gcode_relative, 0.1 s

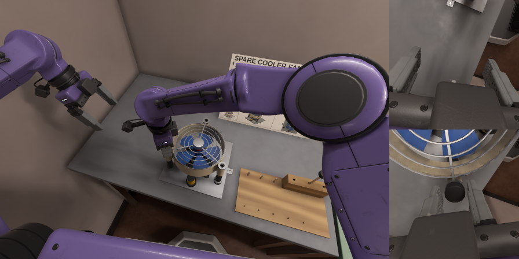R 404 146 165, 0 0 -100, -91 -41 0, 38. L 439 330 274, 1 -38 -93, -100 -2 0, 94. Base. Head 8 54. Camera 122 10 680, 58 8 -81, 13 -99 0

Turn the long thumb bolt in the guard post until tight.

T1 G91 G1 X0.0 Y0.0 Z0.0 A0.0 B0.0 C0.0 S43.6
T2 G91 G1 X0.0 Y0.0 Z0.0 A0.0 B0.0 C0.0 S94.0
